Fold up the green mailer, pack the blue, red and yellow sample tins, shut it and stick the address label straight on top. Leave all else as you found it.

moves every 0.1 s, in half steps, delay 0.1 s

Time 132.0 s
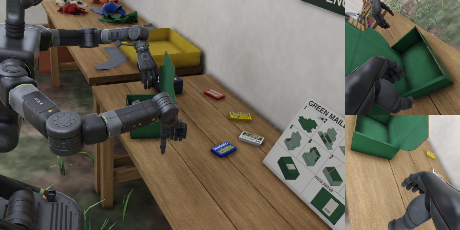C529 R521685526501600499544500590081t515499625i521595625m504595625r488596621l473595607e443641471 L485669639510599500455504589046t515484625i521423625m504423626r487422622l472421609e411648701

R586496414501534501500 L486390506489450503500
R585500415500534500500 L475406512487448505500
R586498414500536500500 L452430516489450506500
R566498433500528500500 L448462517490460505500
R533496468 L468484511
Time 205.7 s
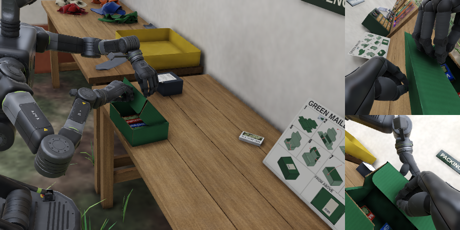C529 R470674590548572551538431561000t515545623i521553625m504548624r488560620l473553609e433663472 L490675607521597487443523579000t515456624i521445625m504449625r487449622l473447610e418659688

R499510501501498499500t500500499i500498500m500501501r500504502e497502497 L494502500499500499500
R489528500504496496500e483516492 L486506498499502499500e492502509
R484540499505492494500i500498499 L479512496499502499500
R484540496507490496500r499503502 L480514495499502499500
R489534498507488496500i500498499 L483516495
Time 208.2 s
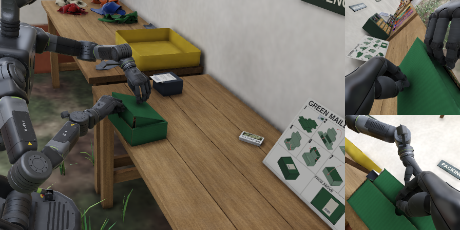C529 R460686588547562564524422558000t515543624i521553626m504549625r488554620l473553609e417674466 L482683604524595482445529578000t514442619i522450624m504452624r487449622l473447610e412666691

R502474480495504506500 L489526495t498512503i501497502
R509468487486512517500 L493522496499502499500i502497501m499498501
R517466494480520528500 L494518497t497511503i502497501
R523466496473526535500i500497499e570444522 L494520500497500500500i502496502m499497502
R524464495469526539500 L496520502
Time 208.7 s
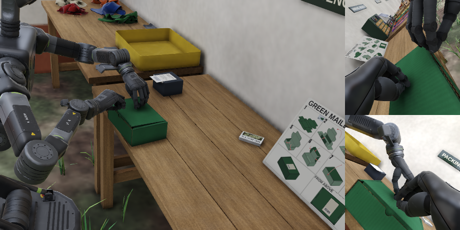C529 R464679584542576550544435562000t515543624i522553626m504549625r487557621l473553609e426661466 L481688603524595480445530578000t514445617i524450625m503453623r487449622l473447610e410669691

R531464488465524541500t501503499i499496499 L497516500
R546468477463520539500 L497514500t496510503
R568474462462514538500 Li502496501
R589476449462506538500t500502499i500497499 Lt496509502
R599478442463502539500 Li502495501
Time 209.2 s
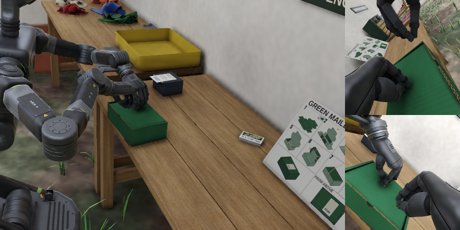C529 R477673575518597516569476569000t515543624i521553626m504549625r487557621l473553609e440645473 L481689603525594479446532578000t514446617i524450625m503454623r487449622l473447610e409670691

R594480443466500536500 Lt495509502
R560486463477498525500 Lt495509503
R525494485 Lt495509503
R501498499 Lt495509503i502495502
hold
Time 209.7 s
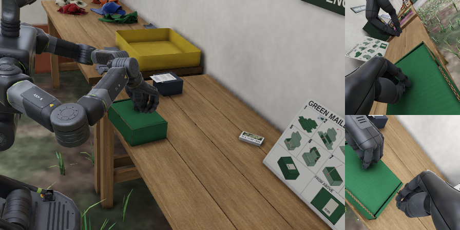C529 R490671566500600500570500571000t515543624i522552626m504549625r487557621l473553609e444639478 L481689603525594479446532578000t514447616i525450625m503454623r487449622l473447610e409670691

hold
R455516513504506496500 L497502500
R413534525510512490500 L497490500i502495501
R386544533511514488500 L496470499
R389544536509514487500 L496450504
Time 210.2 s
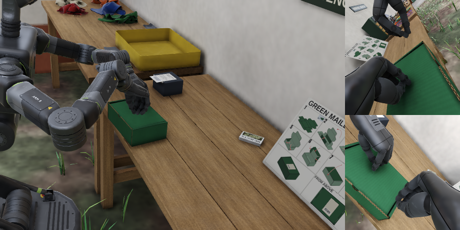C529 R476676571506600505575493566000t515543624i522552626m504549625r487557621l473553609e442643475 L481687603524595480445530578000t514448616i526446627m503454624r487449622l473447610e410669691

R404550544509516487500 L496446537
R420556551511518488500e529548551 L495454575i499500500m499496502
R437560559510520490500 L495460596i498501500
R451558561508520488500 L493462598i497502500
R478550553505514491500 L492462594
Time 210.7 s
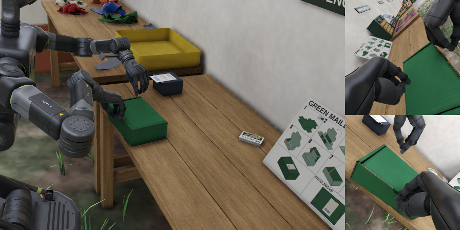C529 R457692585518598511583479551000t515543624i522552626m504549625r487557621l473553609e449656488 L480675622525595480445531578000t514449617i525445627m503453624r487449622l473447610e403662700

R505538538504508496500 L493462587
R529522527501506499500 L495474555
R540510524500506500500
R546502527500506500500r500502501
R546498527500506500500e514492526 L501500499
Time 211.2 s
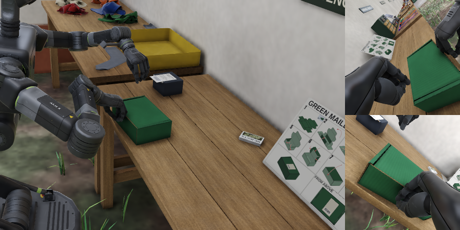C529 R464696592520597511585477547000t515543624i522552626m504549625r488555620l473553609e451662498 L479671632524595480445531578000t514450617i524445627m503453624r487449622l473447610e398659705

R545498528500506500500e515490528 Lm500496501
R540496524500506500500
R526498516 L496498499
hold
Rr500501501
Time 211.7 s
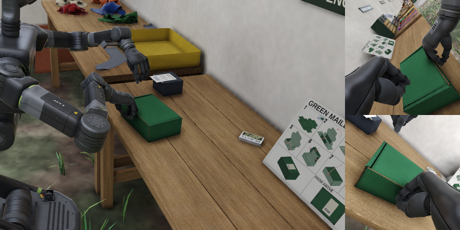C529 R472696597520597510587478543000t515543624i522552626m504549625r488555621l473553609e454661503 L479671632524595480445531578000t514450617i524445627m503453624r487449622l473447610e398659705

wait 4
L498498496
hold
Rr500499500
hold
hold
R493488493 L473498538504494507500e468482525
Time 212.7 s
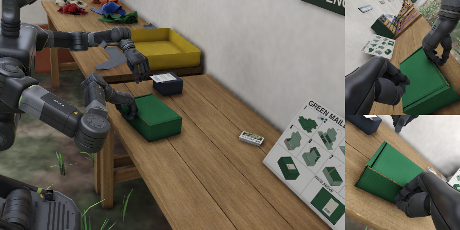C529 R472696597520597510587478544000t515543624i522552626m504549625r488555622l473553609e454661503 L479671632524595480445531578000t514450617i524445627m503453624r487449622l473447610e398659705

R486472489 L444496577507488512500
R484440491 L427494601510484515500
R487422502503498497500i500498499 L425496600510484515500
R503432547508494488500t500498500i500502500m500505500r500503500l499504500e521472539 L430498598510484515500
R516462594514488480500t500489501i500509500m500513501r500509500l499511501e524494571 L431500594509484517500
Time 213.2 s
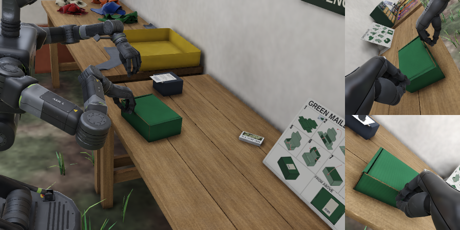C529 R470683598523596513586474544000t515542624i522553626m504550625r488555622l472553609e456656505 L463670654515598490433518572000t514450617i524445627m503453624r487449622l473447610e378651716

R522478625518484475500t500483501i500515501m500516501l500514500e518510589 L432498596509484517500
R521482629519484474500i499514500m500512500r500509500l500511500e511518587 L431498597509484517500
R521484629522484474500m500508500r500507500l501507499e506518588 L428496597510484515500
R521490629522484474500l500505500e500522585 L433498588510484515500
R522494628520484472500e494524585 L458498557506490511500
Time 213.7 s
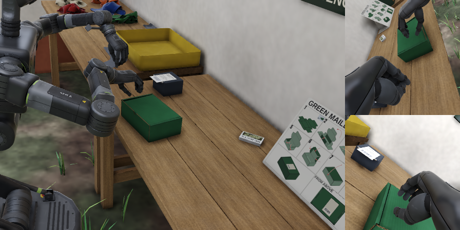C529 R476679628538588529573452549026t515526625i521568626m504567625r488567622l472568609e459659527 L447671677504600498423504563000t514450617i524445627m503453624r487449622l473447610e356641720

R524498629520482472500e489524585 L484498520503496506500
R524502629520482472500e483526588
R525502628522482474500e476526590
R524502629523484472500e468526596
R521502621522484474500e463524595
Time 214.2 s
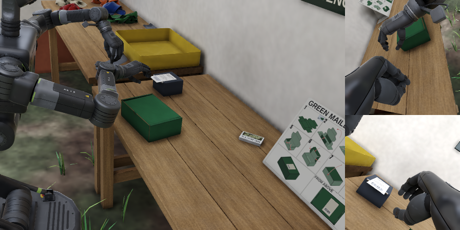C529 R483678662550571549552430548028t515526625i521569626m504568626r488569622l472571609e454664549 L443671682500600500421500561000t514450617i524445627m503453624r487449622l473447610e354640720

R511502579514490483500
Lm500497501
R501498499
hold
hold
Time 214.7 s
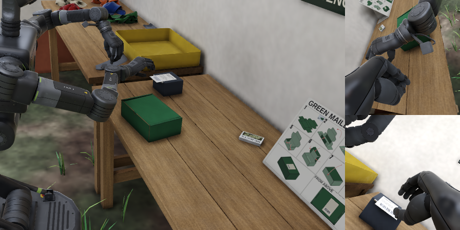C529 R486678676554562557543421545028t515526625i521569626m504568626r488569622l472571609e451666557 L443671682500600500421500561000t515450617i524445627m504452623r487449622l473447610e354640720

R510526512
R522552526t500501500i500499500m500499500r500499500l500499500
R528564532499498499500
R529550530
R529528530
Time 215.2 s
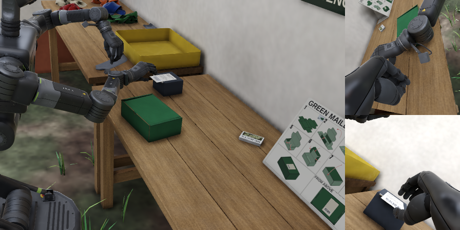C529 R490688681554562557542421545026t515526625i521568626m504567626r488568622l472570609e446671565 L443671682500600500421500561000t515450617i524445627m504452623r487449622l473447610e354640720

R528508529
R516498518
hold
R500496497
hold
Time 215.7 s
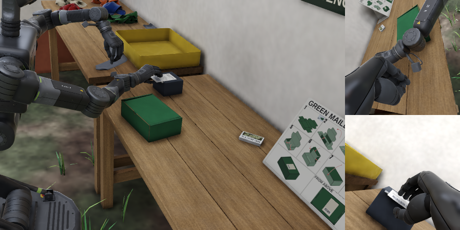C529 R495691686554562558542421545026t515526625i521568626m504567626r488568622l472570609e442670570 L443671682500600500421500561000t515450617i524445627m504452623r487449622l473447610e354640720

hold
Rt500506500i500494500m500494500r500495500l500495500
Lt495506502
Ri500493500m500494500r500495500l500494500
Rt500505500i500493500m500494500r500495500l500494500 Li500501500
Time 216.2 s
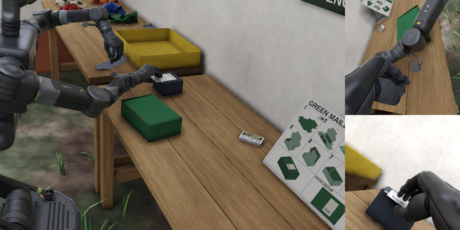C529 R495691686554562558542421545014t515532625i521561626m504561626r488563622l472564610e442670571 L443671682500600500421500561000t515450617i524445627m504453623r487449622l473447610e354640720

Rt500505500i500493500m500494500r500495500l500494500
Rt500505500i500493500m500494500r500495500l500494500
Rt500505499i500493499m500494499r500495500l500494500
Rt500505499i500495499m500494499r500495500l500494500
Rt500504499m501499499r500492500l500492500
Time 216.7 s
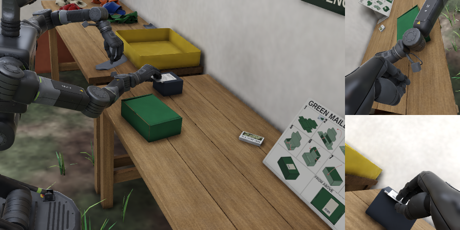C529 R495691686554561558541421545003t515537625i521554626m503554626r488556622l472556610e442670571 L443671682500600500421500561000t515450617i524445627m504453623r487449622l473447610e354640720

Rt500508498i500495498m501498499r500492500
Rt501512496i500493497m501497498
Ri499492497r500498499
Rt501512496i499492497m500496498r501496498
Ri499491497m500495498l500499500
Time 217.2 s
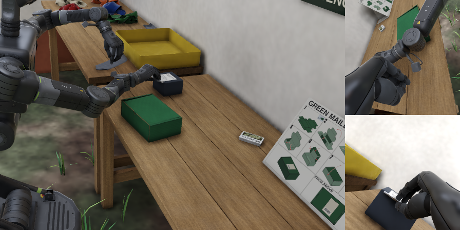C529 R495691686554561558541421545000t515539624i521554626m504554625r487550622l472550610e442670571 L443671682500600500421500561000t515450617i524445627m504453623r487449622l473447610e354640720

Rt501510497r501497498
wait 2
R499492499500500500500e503490503
R499482499m500496498r500499499
R497468497
R494458495
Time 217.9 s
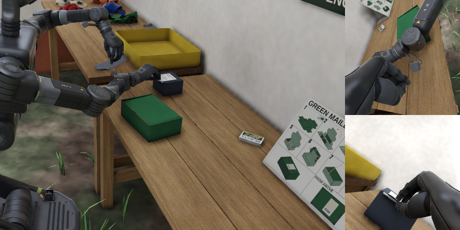C529 R496688686554561558541421545000t515540624i521553626m504552625r488549621l472549610e444668570 L444671682500600500421500561000t515450617i524445627m504453623r487449622l473447610e354640720

R488438489
R485422481e530460476
R478414477e539440473
R475414471e539434470
R468416464e533442465
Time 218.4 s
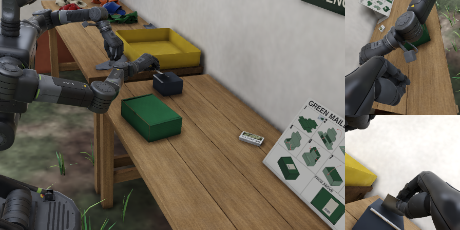C529 R492672683554561558541421545000t515541624i521552625m504552625r488549620l472549610e452657564 L443671682500600500421500561000t515450617i524445627m504453623r487449622l473447610e354640720

R466420460e529452464
R475446471
R488478486
hold
hold
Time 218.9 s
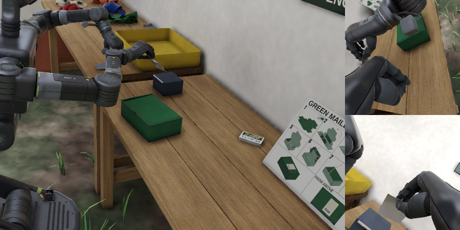C529 R487659677554561558541421545000t515541624i521552625m504552625r488549620l472549610e456651558 L443671682500600500421500561000t515450617i524445627m504453623r487449622l473447610e354640720

hold
hold
hold
R499496499
R499494499
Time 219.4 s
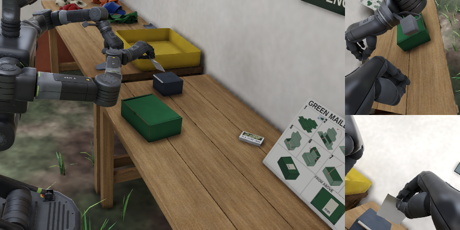C529 R487659677554561558541421545000t515541624i521552625m504552625r488549620l472549610e456651558 L443671682500600500421500561000t515450617i524445627m504453623r487449622l473447610e354640720

hold
hold
hold
R501498449501500501500
R504498402504502504500e524510410
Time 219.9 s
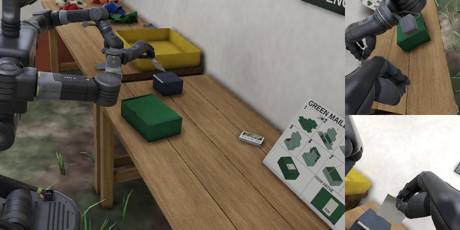C529 R486659675554561558541421545000t515541624i521552625m504552625r488549620l472549610e457651556 L443671683500600500421500561000t515450617i524445627m504453623r487449622l473447610e354640720

R511498371506504505500e526510385
R509498374506504508500e518506385 L504496490500502500500
R507500375504504507500e511508386 L530500462494506497500t495506502
R507498378504504507500e501506385 L559498429491512495500
R509500377504504507500e492504383 L578500406487516493500
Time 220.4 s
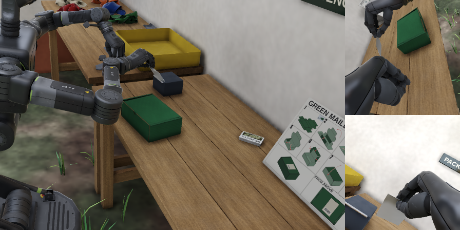C529 R488659644553561559547421540000t515541624i521552625m504552625r488549620l472549610e461653526 L449671676502600497423503564000t515450617i524445627m504453623r487449622l473447610e362644720

R509500374506504508500e483500380 L582496401487518493500
R506504374504504507500e475502381 L579498401487516493500
R506508377504504507500e465504382 L578498403488516492500
R506516380504504507500e455504384 L578502403488516492500
R505518387504502507500e450502393 L579506404487518491500
